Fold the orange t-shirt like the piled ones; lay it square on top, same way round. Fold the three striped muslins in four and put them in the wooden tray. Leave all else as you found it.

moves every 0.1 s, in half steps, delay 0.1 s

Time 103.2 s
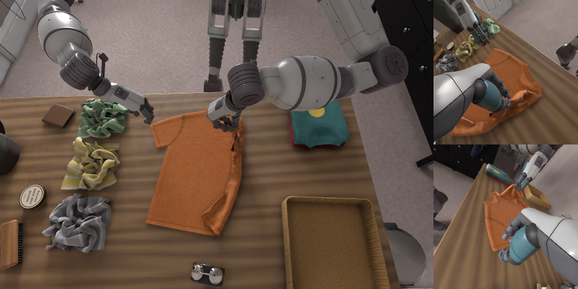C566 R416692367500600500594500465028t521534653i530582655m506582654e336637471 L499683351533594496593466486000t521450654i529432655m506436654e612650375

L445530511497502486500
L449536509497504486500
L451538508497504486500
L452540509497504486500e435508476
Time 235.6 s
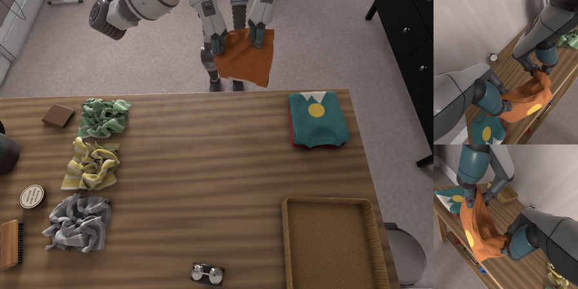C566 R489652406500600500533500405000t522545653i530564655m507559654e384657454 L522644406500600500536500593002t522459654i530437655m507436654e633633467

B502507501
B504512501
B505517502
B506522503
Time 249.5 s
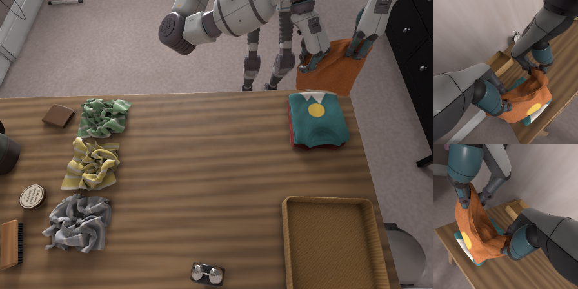C566 R562656388500600500538500407000t522545653i531564655m507559654e454658432 L594647394500600500528500596002t522459654i530437655m507436654e704634455

R493530499507500498500 L492536506507498501500
R499532496507502498500 L498538493511498503500
R501530490508500500500 L503538483513500504500
R501528484511500500500 L505532472513500504500
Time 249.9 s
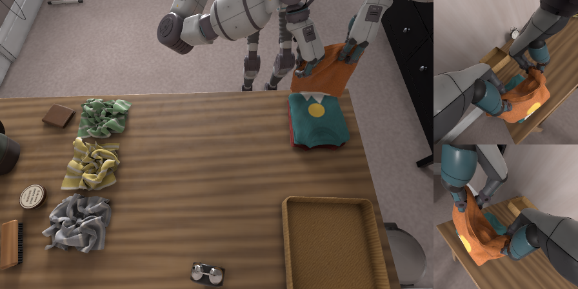C566 R561662388501600505538504408000t522545653i531564655m507559654e451661435 L593654395499600505526495596002t522459654i530437655m507436654e703638455

R501526479514502497500 L505526463516500504500
R501522476517504497500 L505522460516498504500
R502520472517502497500 L504520459516498504500
R504516470517502500500 L505520460516498504500t505457481
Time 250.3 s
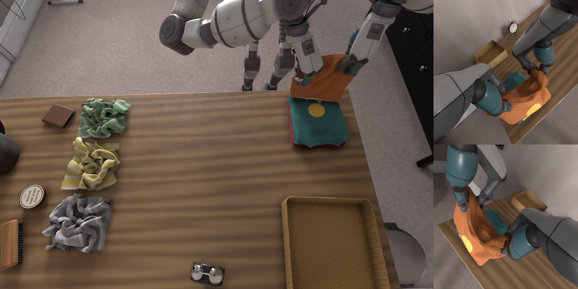C566 R561667384502599515537513408000t522545653i531564655m507559654e453663436 L593659388496599516526486595002t522459654i530437655m507436654e701640454

R502520472517504500500 L506522459516498504500e487500485
R502520472517504500500 L505524460516498504500
R501522473516504498500 L504524462516498501500
R502522475516502498500 L504524465516496501500
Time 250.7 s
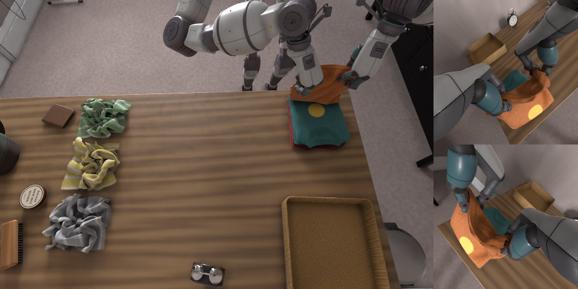C566 R562671379503596527535524410000t522545653i531564655m507559654e456663434 L594664381493596527526476594002t522459654i530437655m507436654e698641451

R502522475516504498500 L505526463516496501500
R502520475514504500500 L505526466514496503500
R502518477513504501500 L505522469513498501500
R501514484510502501500 L502518477510498501500
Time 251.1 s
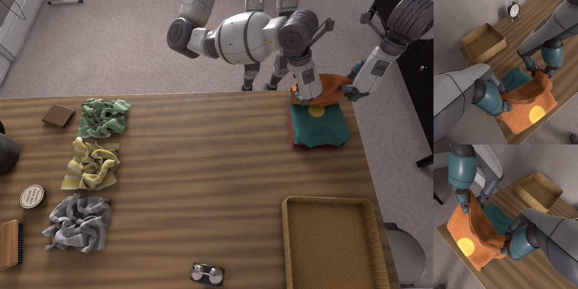C566 R562674375505593536534532412000t522545653i531564655m507559654e460664432 L595668375491593536524467591002t522459654i530437655m507436654e694643447

R500510489507502501500 L501512484506498500500
R500504494503500500500 L500508492503498500500
hold
L500500500
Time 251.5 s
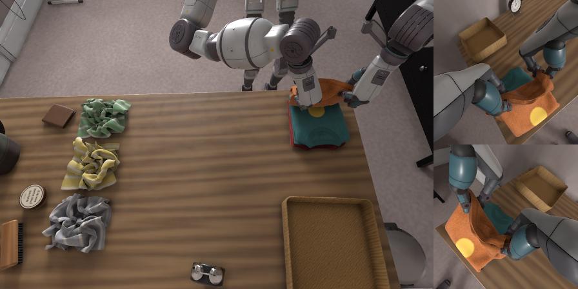C566 R562677373505591541532538413000t522545653i531564655m507559654e462664431 L595671371490591540523462590002t522459654i530437655m507436654e691643445

hold
hold
hold
R499504496503500500500 L500504497503500500500
R498508493506500500500 L500508492504500499500
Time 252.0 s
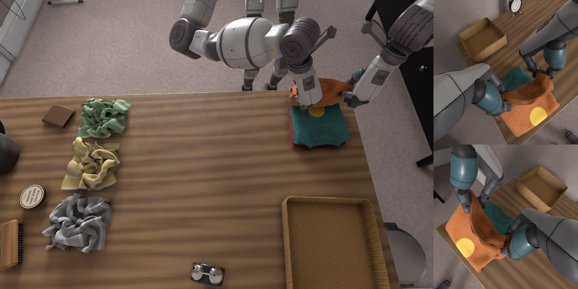C566 R562676373505591541533537413000t522545653i531564655m507559654e462664431 L595671371490591540523463590002t521459654i530437655m507436654e691643445

R498512487507502501500 L498514484507500498500
R498516482510502501500 L498520479508500500500
R498520479511502503500 L500524475511498500500
R500522477513500501500 L501526473513498498500
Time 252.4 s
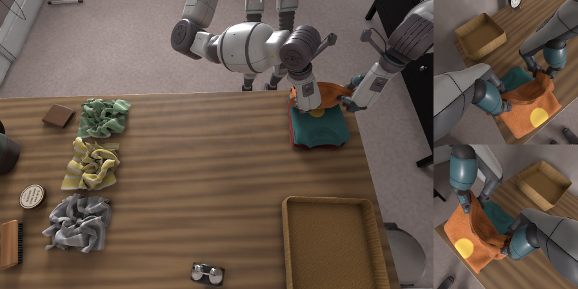C566 R562679370505589546532543415000t522545653i531564655m507559654e464664430 L595674368491589545523458588002t521459654i530437655m507436654e689644443

R500522477513500501500 L500526472513498498500
R498522476513502501500 L501526473511498500500
R498522479511502503500 L500526472511498500500
R498522479511502503500 L501526473513500498500
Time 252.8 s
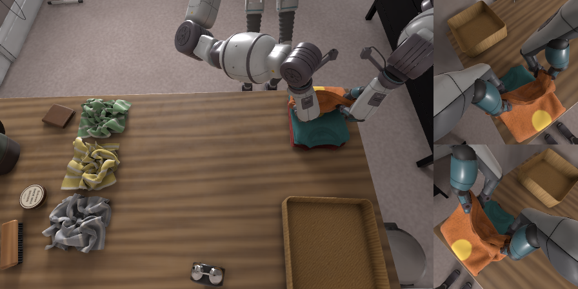C566 R562683367504585553531550419000t522545653i531564655m507559654e468663428 L595679364490585552521451584002t521459654i530437655m507436654e683645439

R498522479513502504500 L500528472513500498500
R500522477513502504500 L500528475513498498500
R501524479511502503500 L500530475513498498500
R500526480511502503500 L500530477513498498500
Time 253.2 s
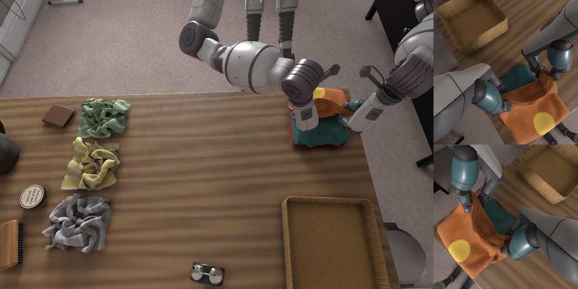C566 R562687362503579561528558424000t522545653i531564655m507559654e472662425 L595685358490579560520442579002t521459654i530437655m507436654e677646435

R500526480514500503500 L501532479513498498500e473496479
R500524480514500503500e524488484 L501532479513498498500
R500526480513502504500e522488486 L502532477514498497500
R501526482511502503500 L498532479514498497500
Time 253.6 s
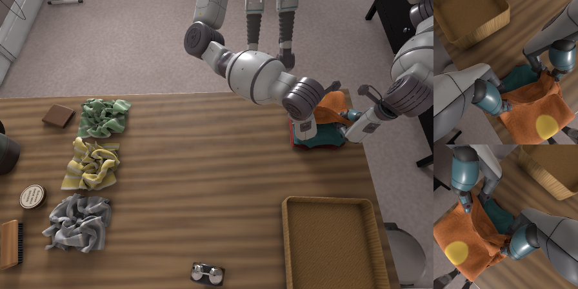C566 R561692359502572569527566430000t522545653i531564655m507559654e477661423 L595691354490573567519435573002t521459654i530437655m507436654e672646431

R501526484511502503500 L500530480511498497500
R500520486510502504500 L500526483510500498500
R500514489509500503500 L503520486507500498500
R503510491506500503500 L500514492507500498500
